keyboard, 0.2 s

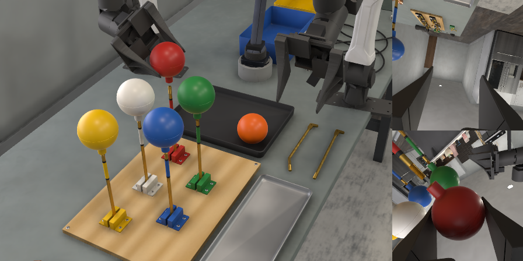R -84 570 1003, 65 -1 -76, 68 -44 59, 74. L 166 573 837, -46 40 -79, 87 1 -50, 75. Camera 842, -3 60 80, 100 4 0

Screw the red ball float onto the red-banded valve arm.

R> f2 s1 x5 L> x1
